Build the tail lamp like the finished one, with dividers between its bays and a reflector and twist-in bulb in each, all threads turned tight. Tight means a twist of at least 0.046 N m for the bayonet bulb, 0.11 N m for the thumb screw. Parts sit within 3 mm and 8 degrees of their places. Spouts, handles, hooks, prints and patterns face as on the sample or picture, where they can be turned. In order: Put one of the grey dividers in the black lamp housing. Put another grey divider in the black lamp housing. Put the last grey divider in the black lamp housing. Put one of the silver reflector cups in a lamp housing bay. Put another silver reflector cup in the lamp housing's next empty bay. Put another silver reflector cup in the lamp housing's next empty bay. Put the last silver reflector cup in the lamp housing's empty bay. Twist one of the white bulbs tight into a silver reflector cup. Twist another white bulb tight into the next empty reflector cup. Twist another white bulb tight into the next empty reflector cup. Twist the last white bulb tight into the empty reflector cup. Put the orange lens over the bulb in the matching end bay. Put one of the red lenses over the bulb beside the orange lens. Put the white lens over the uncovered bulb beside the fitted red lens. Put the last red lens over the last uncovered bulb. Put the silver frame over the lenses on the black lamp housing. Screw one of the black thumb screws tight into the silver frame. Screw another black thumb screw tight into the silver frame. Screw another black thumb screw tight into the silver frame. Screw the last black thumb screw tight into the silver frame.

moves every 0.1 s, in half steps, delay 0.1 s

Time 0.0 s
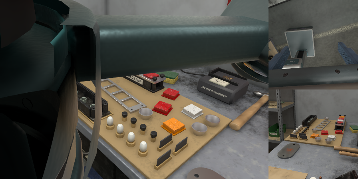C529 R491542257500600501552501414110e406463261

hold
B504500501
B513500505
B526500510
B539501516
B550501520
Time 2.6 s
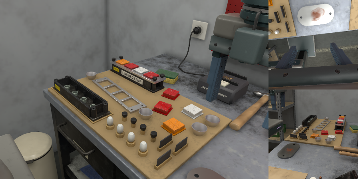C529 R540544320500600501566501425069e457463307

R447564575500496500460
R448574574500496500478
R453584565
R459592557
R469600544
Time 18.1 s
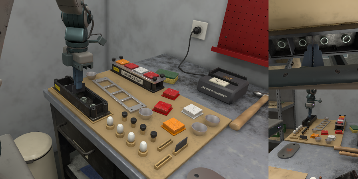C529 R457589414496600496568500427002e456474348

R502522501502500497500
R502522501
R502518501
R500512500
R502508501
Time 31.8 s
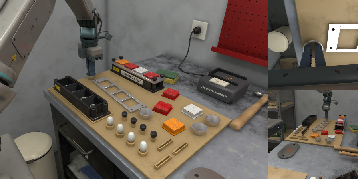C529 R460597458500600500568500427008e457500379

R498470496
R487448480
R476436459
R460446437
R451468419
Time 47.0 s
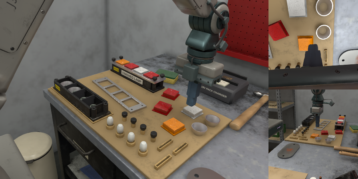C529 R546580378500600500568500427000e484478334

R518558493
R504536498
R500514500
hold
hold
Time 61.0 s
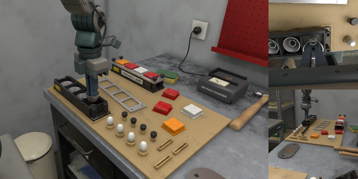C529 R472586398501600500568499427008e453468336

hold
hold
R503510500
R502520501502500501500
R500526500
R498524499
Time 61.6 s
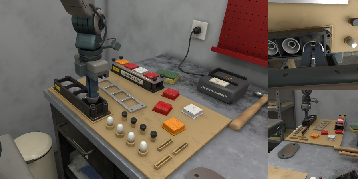C529 R472588398500600500568500427008e454468338

R500520500
R501514498
hold
R502502497
R502500501
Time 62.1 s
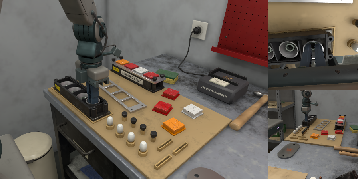C529 R472593398500600500568500427008e456470340

hold
R498500503
R496500502
R497500498
R498500496
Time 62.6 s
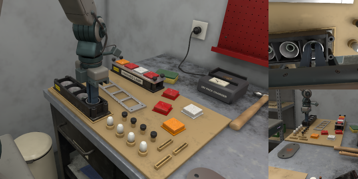C529 R472593398500600500568500427008e456470341

R500502497
R500506500
R502510501
R502512501
R500510500
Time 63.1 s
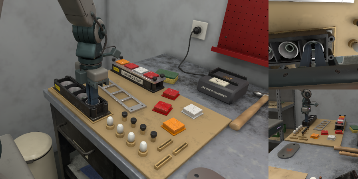C529 R472594398500600500568500427008e456470341

R498508499
R500504500
hold
hold
R500502500500500500495
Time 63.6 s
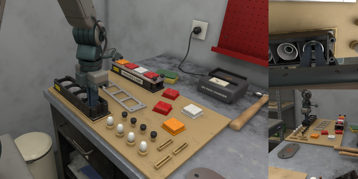C529 R472596398500600500568500427008e456471342

hold
R503504500
hold
R503492500
R503476500
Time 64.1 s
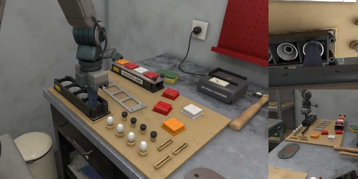C529 R472596398500600500568500427000e456471342

R502448497
R507418490500496500500
R522414471500486500500
R543438444500472500500
R557474425498464499528
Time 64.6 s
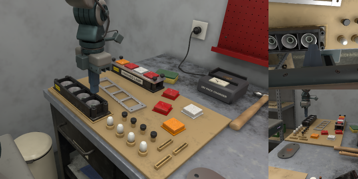C529 R475580394500600501573501431000e453466332

R563506417498460499500
R554534430500466500500
R535554454500478500500
R517554478500488500500
R506536492
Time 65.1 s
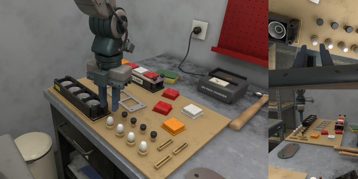C529 R488587378500600501589501454028e456465326

R502516497
hold
hold
hold
hold
R499510502
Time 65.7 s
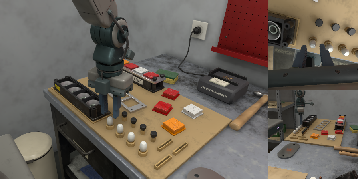C529 R488589377500600501589500454028e457465327

R497522500
R498528499
R500526500
R500516500
hold
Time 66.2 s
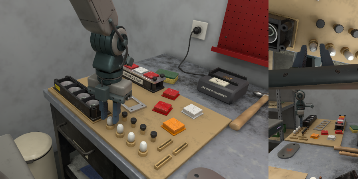C529 R488594377500600501589500454028e459467330

hold
R500500500498500499487
R500500500
hold
R500500500500500500496
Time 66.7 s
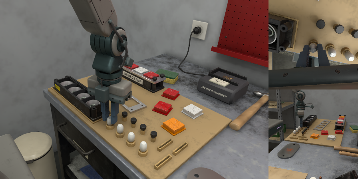C529 R487595377501600500589499454018e459467331

R500498500502500501496
R500484500
R499466502
R488442516498494499500
R473430532497488500500
R452442556499482502500
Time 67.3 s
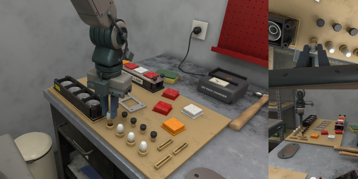C529 R487588378500600500590500455018e456465327

R437466573500476500500
R428488584500472500500
R426498587500470500500
R426500587502470501500
R427500585502470501500
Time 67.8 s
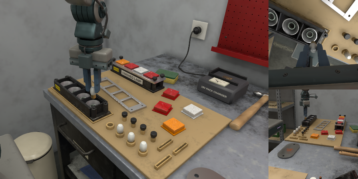C529 R471580396500600499597499475018e453466331

R427500585502470501500
R427502585500470500500
R427502585500472500500
R430502582500472500500
R438504571502476501500
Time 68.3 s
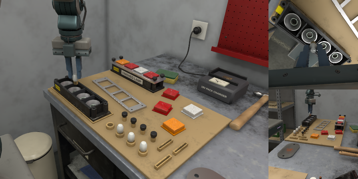C529 R452580418500600499600500502018e452472346

R453508555502482501500
R474510531502490501500
R491510511
hold
hold
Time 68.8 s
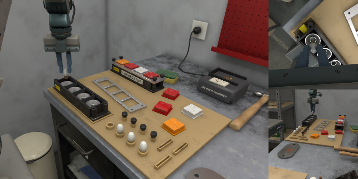C529 R442582430500600500599500515018e451477356

hold
hold
R498506496
R498516496
R498526496
R500530497
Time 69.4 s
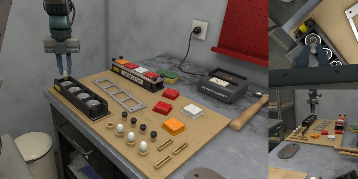C529 R442583429500600500599500515018e451477356

R500526497
R500520500
R500514503
R500510503
R500510500
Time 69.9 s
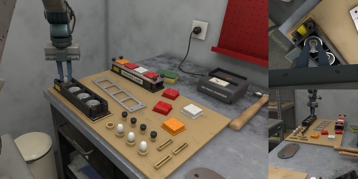C529 R442590429500600500599500515018e452479359

R501512498
R500512500
R500508500500502500500
R500506500501514498500
R500506500500534500500
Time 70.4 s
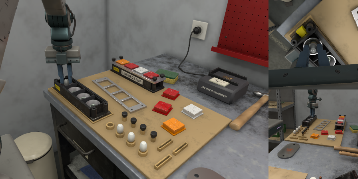C529 R442592429500600500599500514018e452480360

R500506500500568500500
R500506500500598500500
R500506500500616500500
R500506500500620500500
R501506498500620500500
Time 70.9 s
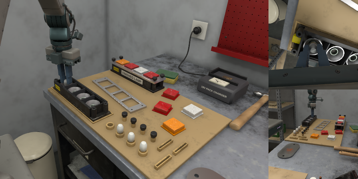C529 R442592429500600500588500453018e446480360

R501506498500618500500
R501506498500618500500
R503506500500616500500
R503504500500590500500
R501504498500560500500
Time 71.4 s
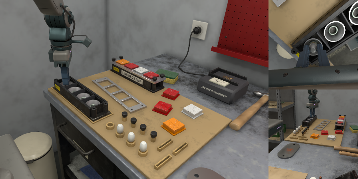C529 R442592429500600500506500400018e438480361

R501498498500530500500
R501494498
R501494498500504500500
hold
hold
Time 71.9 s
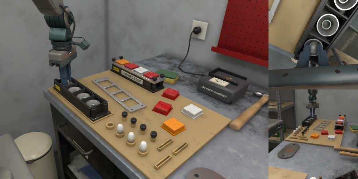C529 R442592429500600500479500402017e435480361

R501494498500500500507
hold
hold
hold
R497498500
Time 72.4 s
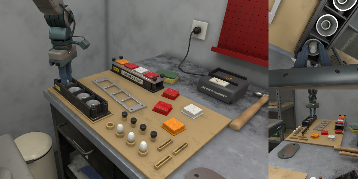C529 R442591429500600500478500402024e436479360

R500486497
R506472492500496500500
R525468474500486500500
R543472450500474500504
R557482435500466500500
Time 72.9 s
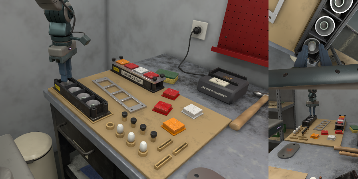C529 R444587427500600500482500402024e437477357

R561490431500462500500
R561498431498462499500
R561500431498462499500
R562500429498462499500
R561498431499462502500
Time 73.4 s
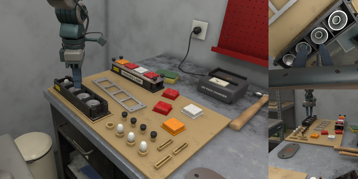C529 R459585410500600500514500401028e444470344

R561498431499462502500
R561500431500462500500
R561500431498462499500
R561500431498462499500
R562500432498462499500
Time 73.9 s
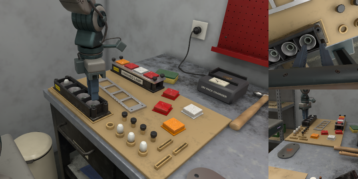C529 R474585392500600500546500411028e449466333

R562500432500462500500
R561502431500462500500
R560504432500464500500
R549512442498470499500
R538520456498476499500
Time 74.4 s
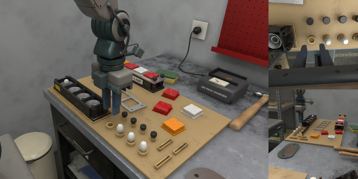C529 R490585375500600501573501431028e453464325

R521518476498486499500
R509512492
hold
hold
hold
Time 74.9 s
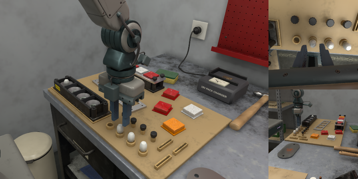C529 R495589369500600500580500440028e455465326

hold
R499512502
R497524500
R498530499
R500526500
R500514500
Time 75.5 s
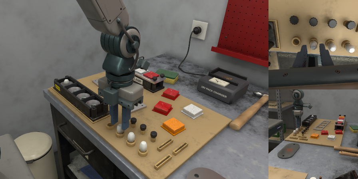C529 R495593369500600500580500440028e457466328

R500506500
hold
R500500500500500500487
hold
hold
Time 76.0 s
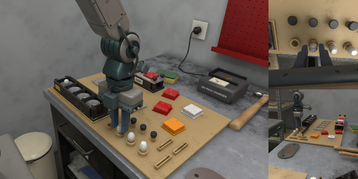C529 R495595369501600500580500440018e458467330

hold
R500496500500500500496
R500484500
R499468502500498500500
R489446514500492500500
R475430529500486500500
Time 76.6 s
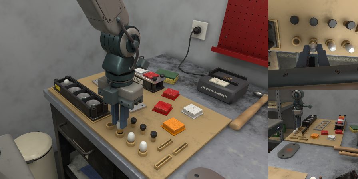C529 R495590369501600500580500441017e457466328

R455442552499476502500
R439464569499468502500
R432486582500464500500
R430496582502462501500
R428500581502462501500
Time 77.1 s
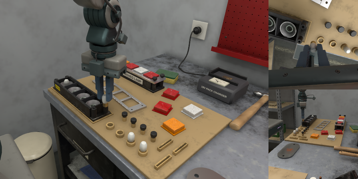C529 R481580385501600500593499462017e450464325

R430502582500462500500
R430502582500462500500
R430500582500462500500
R430500582502464501500
R432502579502464501500
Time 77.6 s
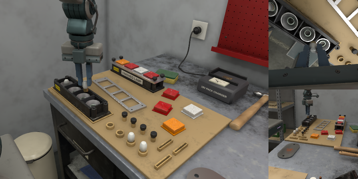C529 R463580406501600500600499495017e450467336

R443508565502470501500
R457510550500476500500
R477510527
R491508511500494500500
hold
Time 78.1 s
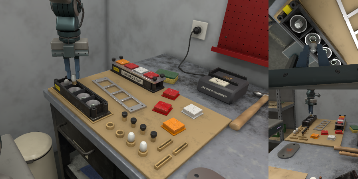C529 R452582419500600500599500515017e449472347

hold
hold
R500508497
R498516496
R500526497
